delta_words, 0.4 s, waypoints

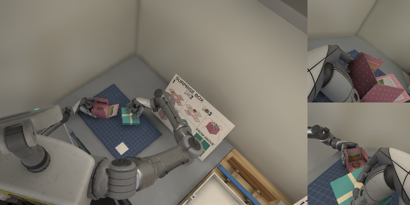R 5 1294 677, -48 78 -41, -76 -13 64, 4, tips 17 36 122, 19 65 123, 7 47 72, -11 44 64. L -193 1357 743, 92 38 -7, -7 -1 -100, 60, tips 10 1 135, 20 -103 136, 7 -48 68, -11 -47 60. Base. Camera 1393, 9 86 51, 99 -10 0

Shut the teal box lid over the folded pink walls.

R left 70 up 41 away 41 tipnear 2 cw 11 tipleft 13 close 4t501512495i502489495m500501496r500502496 L down 1 tipaway 0 close 15t492484501i499514502m500500500r500500500 B500500500
